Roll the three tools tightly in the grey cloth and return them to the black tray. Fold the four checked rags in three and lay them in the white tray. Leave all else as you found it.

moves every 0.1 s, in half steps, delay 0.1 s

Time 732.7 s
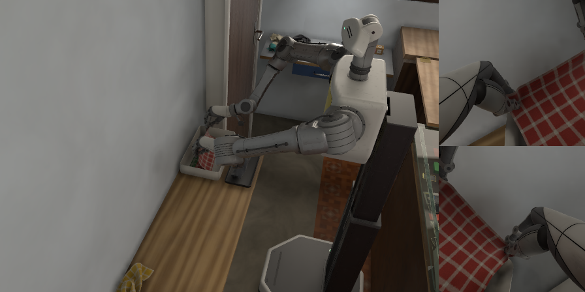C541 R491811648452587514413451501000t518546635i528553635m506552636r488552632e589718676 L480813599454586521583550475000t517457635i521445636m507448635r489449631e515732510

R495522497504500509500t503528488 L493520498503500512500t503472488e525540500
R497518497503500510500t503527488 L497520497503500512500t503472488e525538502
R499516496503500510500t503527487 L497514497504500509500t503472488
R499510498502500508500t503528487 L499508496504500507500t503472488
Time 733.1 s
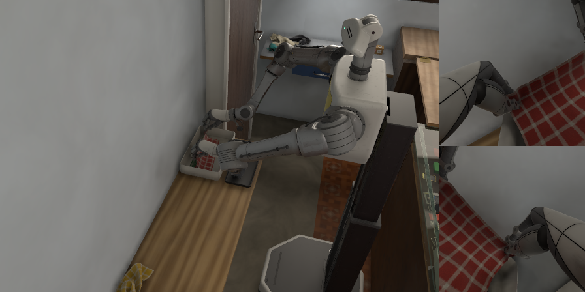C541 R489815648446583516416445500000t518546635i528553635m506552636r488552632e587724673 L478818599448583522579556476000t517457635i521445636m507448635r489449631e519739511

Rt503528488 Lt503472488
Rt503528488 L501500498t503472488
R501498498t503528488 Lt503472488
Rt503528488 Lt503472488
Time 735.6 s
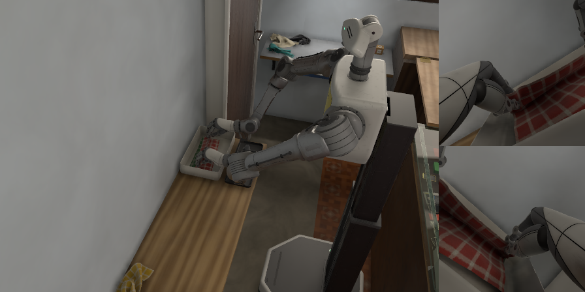C541 R494826647437576519424435507000t518546635i528553635m506552636r488552632e591739667 L484828598440576525573565479000t517457635i521445636m507448635r489449631e529752511

R521506494497504505500t503528488 L523504494t503472488
R523506494497504505500t503528487 L525502493501500502500t503472488e515518496
R523506494497504503500t503528487 L523502494501500504500t503472488e519520493
R521504494499504502500t503528487 L521502492t503472488e515516496
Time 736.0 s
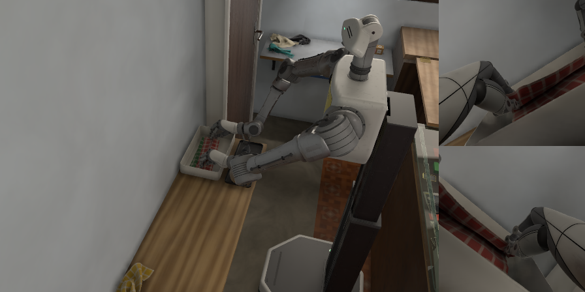C541 R498828647436574519426433511000t518546635i528553635m506552636r488552632e593741667 L488828597439575525572566479000t517457635i521445636m507448635r489449631e531754510

R515502496t503528487 L517502495t503472488e508510500
R509500496t503528487 Lt503472488
Rt503528487 L503498497t503472488
Rt503528488 Lt503472488
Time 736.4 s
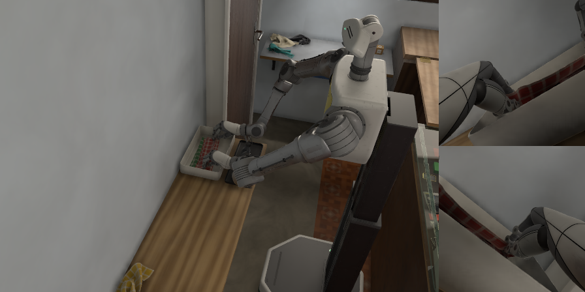C541 R501829646435574519427433512000t518546635i528553635m506552636r488552632e595742667 L491829597438574525571567479000t517457635i521445636m507448635r489449631e533756509

R501496498498502501500t503528488 L501498498t503472488
R501496498t503528487 Lt503472488
R501498498500500500500t503528487 Lt503472488
Rt503528487 Lt503472488
Rt503528487 Lt503472488
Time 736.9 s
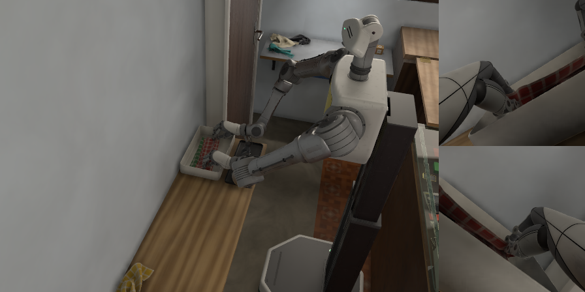C541 R501829646436574519427433513000t518546635i528553635m506552636r488552632e595742667 L491829597438574525571567479000t517457635i521445636m507448635r489449631e533756509

Rt503528488 Lt503472488
Rt503528488 Lt503472488
Rt503528487 Lt503472488
R502496499498500494500t503525489i493487494m500493495r500501500 L503498497498500494500t503475489i500516493m499506496r500498500
R504496499492502479500t500509495i496498498m501504498r500510501e491474515 L503498497494500479500t501489495i502505498m500495500r500491501
R505494497488504470500t498489499i499513501m501516500r500517500 L503496497492500469500t498508499i502487501m499486501r500483501
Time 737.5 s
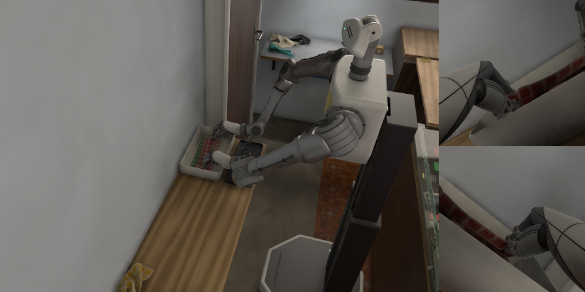C541 R501829646439577518424436514000t518547635i526554636m506553636r488552632e595742667 L491829596441577525574564478000t517457635i524445636m507448635r489448631e532756508

R503490495487506466500t497480500i500518500m500517500r500520500 L503492497491500465500t497516499i500481500m499482500r500481500
R503488497489506466500t496478500i498520499m500518500e484454519 L503488495489500466500t497519500i500479500m499484499
R503486497489504466500t498488500i499511499m500509500r500507500 L503486497489500466500t498511500i500490499m500489499r500492499
R503486497486504464500t499497500i499503500m500504500 L503486497491500465500t499503500m500495500e469464494
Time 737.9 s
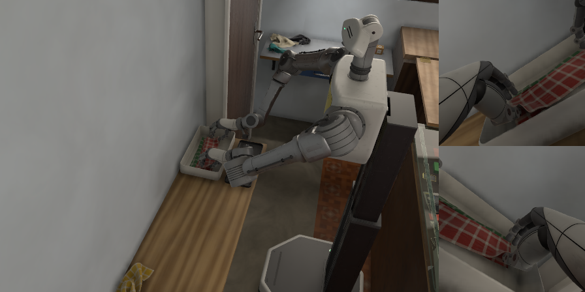C541 R502828646461591512412459522031t515527634i525575636m507573635r488573632e593733672 L492829596463591518588541474030t515473634i524425636m506428635r489428632e525750504

R501486496486506464500i500498500 L501486498490500463500
R501486496491504467500 L502486499491500465500
R501486496492502471500 L503488497492500469500
R503488497494500477500 L503490497494500479500
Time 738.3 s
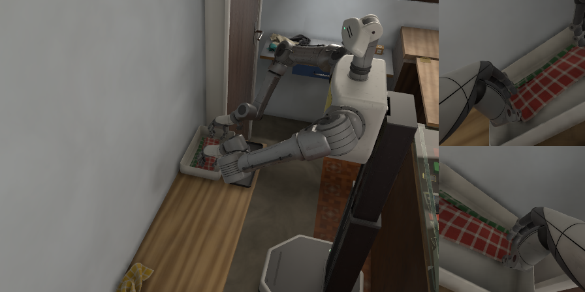C541 R504827645485599504405485528032t515526634i525575635m507575635r488575632e588722674 L494827596488599511595514472033t515474634i524425635m506425635r488425631e519743502

R506494498499500488500 L505494497496500491500
R506492498 L505492497
R504486499e489488499 L503486497500500500500
R501476498 L501476498e488484501
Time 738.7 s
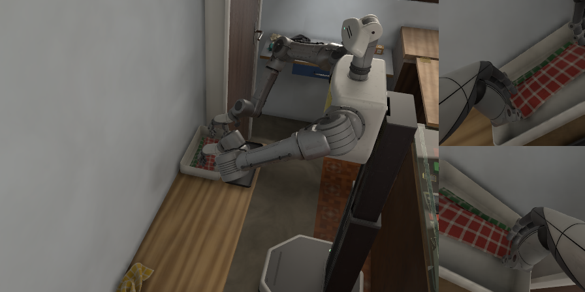C541 R505825645493600502404492528032t515526634i525574635m507575635r488575632e585716674 L495825595495600508596507472033t515474634i524425635m506425635r488425631e518741502

R501464496 L499464498e485476500
R499452498 L501452498e484474494
R501442498 L501442498e482470494
R501450498 L501450498e482472496
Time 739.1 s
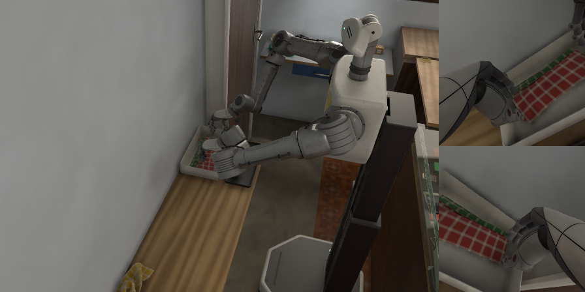C541 R504815645493600503404492528032t515526634i525574635m507575635r488575632e584707677 L494815595495600509596507472033t515474634i524425635m506425635r488425631e513735500

R501472498 L501474498
hold
hold
hold
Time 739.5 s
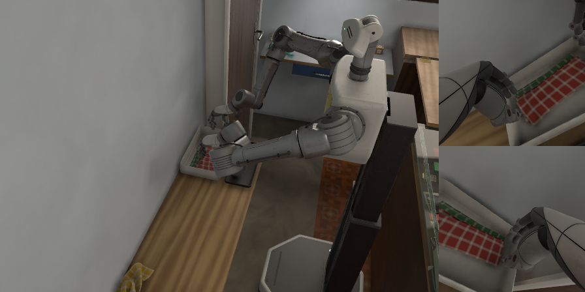C541 R504812645493600502404492528032t515526634i525574635m507575635r488575632e585705678 L494812595495600508596507472033t515474634i524425635m506425635r489425631e512733500

L503498497
R501496496t500499500i500502500m500501500r500502500 L503496495t500502500i500498500m500498500r500497500
R500490485498500499500t500498500m500502500 L499488480499498498500t499503500i500496500m500496500r500496500
R499482473493498498500 L494478460497498497500
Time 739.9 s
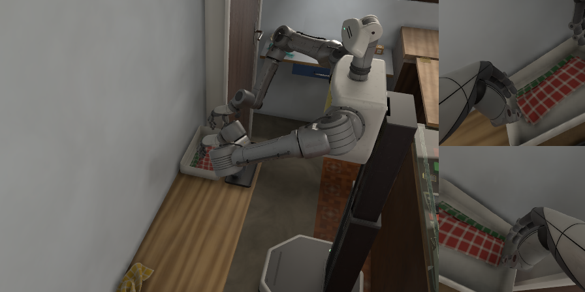C541 R504812645493600502404493528033t515526634i525575635m507576635r488576632e585705678 L495812595495600508596507472035t514475634i524424635m506424635r488423631e512733500

R496474462491496498500 L490470440497496497500
R496470453489496497500 L486466425497494495500e478468442
R496468447487496497500 L486466415497492495500e478462433
R495470443485496498500 L485466411497492495500e482462430
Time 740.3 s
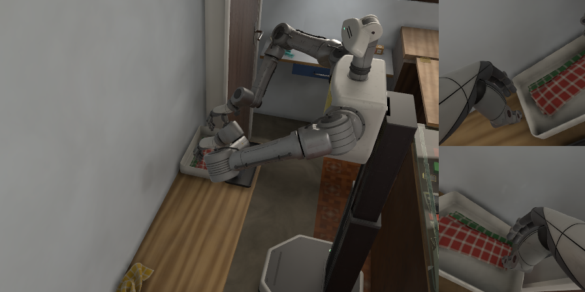C541 R503805634495600493403497526036t514525634i525576635m507577635r488577632e582701677 L491804579498600506597503476039t514477634i524421635m506421635r488421631e507726485

R495474443485496500500 L483472411495492495500
R495478443486496502500 L483478411495492497500
R497484443486496502500e485508490 L483488411498490499500
R497488443484496502500e485508490 L483494411498488499500
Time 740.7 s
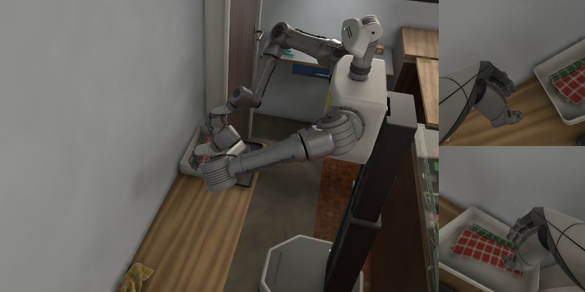C541 R502802623495599483403499524036t514525634i525576635m507577635r488577632e581700676 L488800562500600504598501482039t514477634i524421635m506421635r488421631e505722473

R495488441485496504500 L484496409498486499500
R497490441485494504500 L484496409498484501500e510484435
R498490438482494503500 L482496408498484501500e511480439
R498492438480496503500 L481498406498482499500e515480438
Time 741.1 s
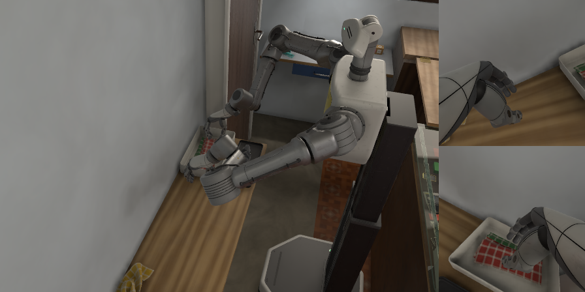C541 R501799610494596472402500520036t514525634i525576635m507577635r488577632e579703675 L484799542500600503600500493039t514477634i524421635m506421635r488421631e507718457

R496494439481496505500 L481498406498480499500e517482440
R496494437481494505500 L481496406498480501500e520482441
R498494436480494503500 L481498404498480501500e522482442
R498494436480494503500 L481498404498480501500e523478444
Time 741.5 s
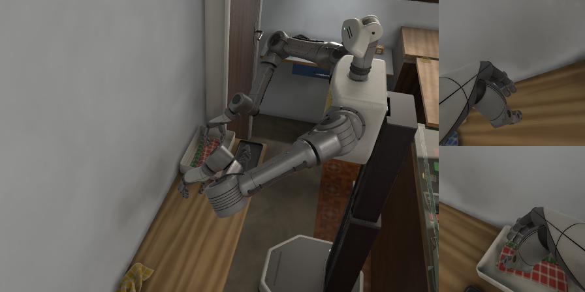C541 R499798596493590458401500516036t514525634i525576635m507577635r488577632e578710673 L479799521500600502600500507039t514477634i524421635m506421635r488421631e511714442

R498494436480494503500 L481498404498480499500
R498496438480496503500 L481498406498478499500
R498496436480496503500 L482496408498478501500
R496498439480496503500 L482496410498480501500e524478458
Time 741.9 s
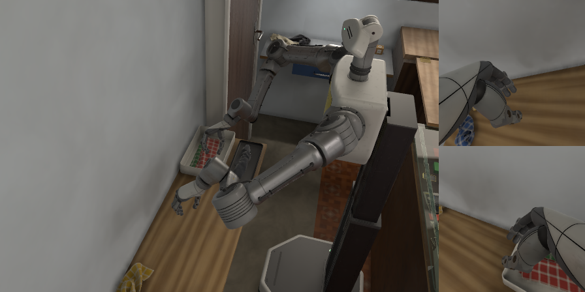C541 R498797581493583445401500512036t514525634i525576635m507577635r488577632e578719669 L474799501500600501597500523039t514477634i524421635m506421635r488421631e517709429

R497498441480494503500 L481498412498482501500e521474463
R499500440480494503500 L479498412498482501500e522480467
R498500438482496501500 L479500412500482500500e523482469
R498502436482496501500 L480504410500482500500e521480472
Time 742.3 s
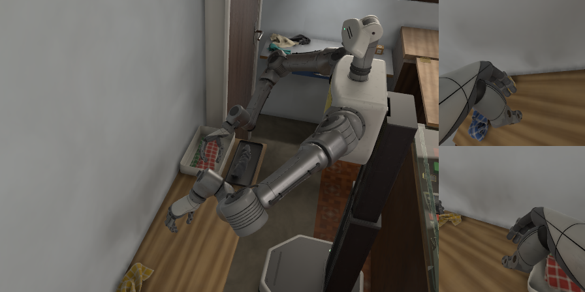C541 R497797567495574433400500508036t514525634i525576635m507577635r488577632e578729664 L469799481500600500593500537039t514477634i524421635m506421635r488421631e523704420

R499504434482496503500 L480508408498482501500
R499504432480496503500 L477510405498480501500
R498504430480494501500 L477514405500480500500
R499506432480494501500 L479516404501482502500
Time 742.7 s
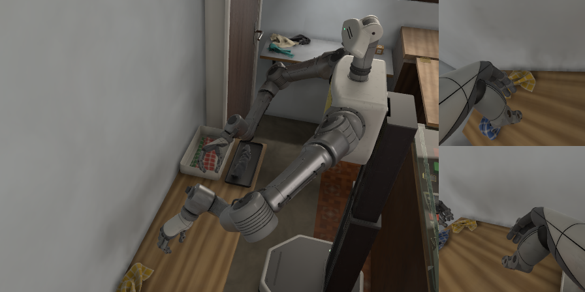C541 R496797550498563422400500503036t514525634i525576635m507577635r488577632e577744653 L463802457501600500586499551039t514477634i524421635m506421635r488421631e530701412

R499506434482496501500 L480518410499482502500e508496492
R500506438484496500500 L480518416498482501500e503500497
R500504446484496500500 L481516427498484501500e507510496
R500504454486498502500 L486514438498488501500e502510499
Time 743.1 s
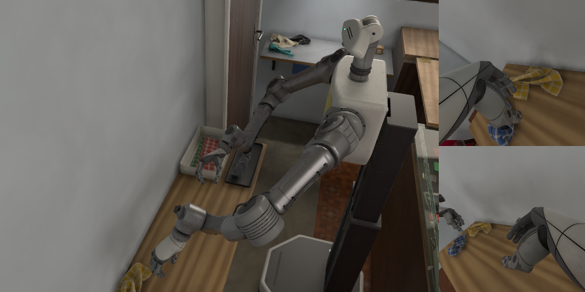C541 R495798537501553416400500499036t514524634i525576635m507577635r488577632e578753644 L458806440501600500579499561039t514477634i524421635m506421635r488421631e531700410

R501504465490498501500 L492510453499490502500
R502502475492498500500 L493506467501492502500
R503500487 L497502482
hold
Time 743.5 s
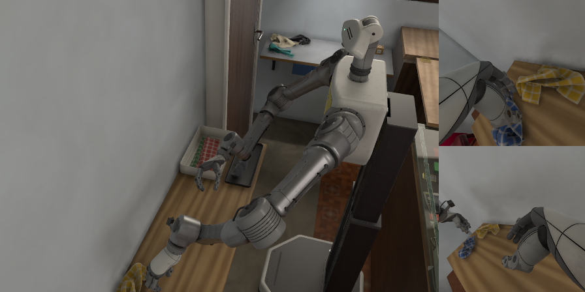C541 R495799529502547412400500497036t514524634i525576635m507577635r488577632e579759637 L455809431500600500575499566039t514477634i524421635m506421635r488421631e533701409

hold
hold
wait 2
R503498503 L505498503
L505498505
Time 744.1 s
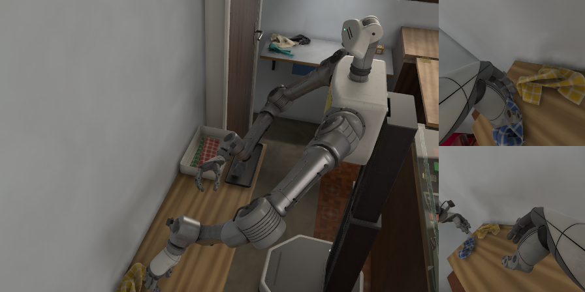C541 R495799529502547412400500498036t514524634i525576635m507577635r488577632e579760636 L455809430500600500575500566039t514477634i524421635m506421635r488421631e533702409

hold
hold
hold
L489512497500492500500t500497500i500502500m500502500r500502500
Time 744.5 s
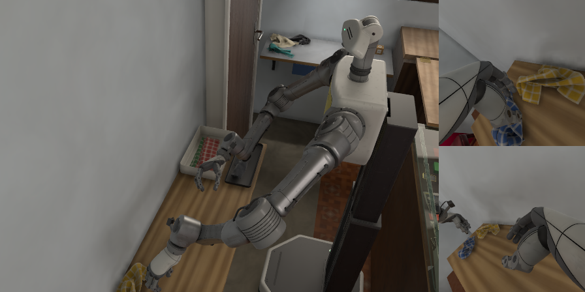C541 R495799530502547412400500498036t514524634i525576635m507577635r488577632e579760636 L456809431500600500575500566039t514477634i524421635m506421635r488421631e533702409

L477526492500484500500t501496500i500504500m500505500r500505500
L468536490498480501500i500504500
L464542489498478501500t500498500i500501500m501500500
L466544488498476501500t501490498i500505499m500501499
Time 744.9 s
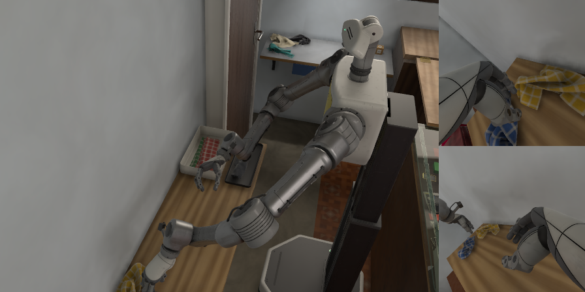C541 R495799530502547412400500498036t514524634i525576635m507577635r488577632e579760636 L450816429501600500567499575032t515473634i524425635m506426635r489426631e529707414

L470544487499478502500t500499500i500502500m500501500
L477542492499484502500t500495499i500504500m500503500e476548550
L486540493499488502500t499505501i500499501m500500501e481542546
L493534498
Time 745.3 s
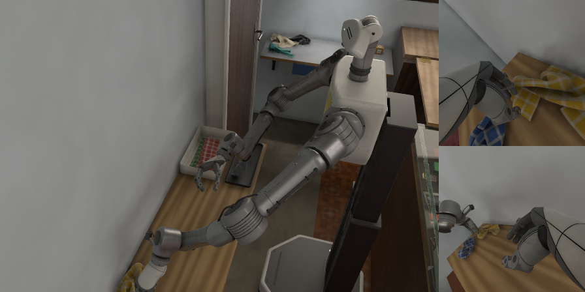C541 R495799530502547412400500498036t514524634i525576635m507577635r488577632e579759636 L443826427501600500555499583024t516468633i524428635m507427635r489426631e524718423

L500532500t499504501
L502528499
L502526501500500500500
L504520501
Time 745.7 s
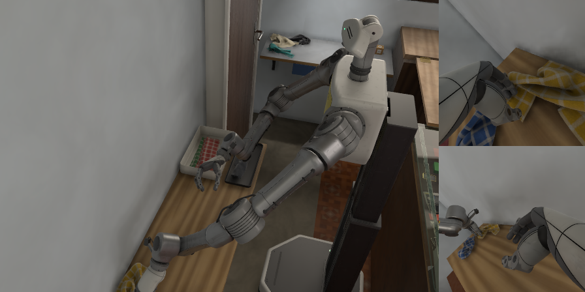C541 R495799530502547412400500498036t514524634i525576635m507577635r488577632e579759636 L442834426500600500554500584030t515473634i524427636m507426635r489426631e523725429

L505514503
L502504501
hold
hold
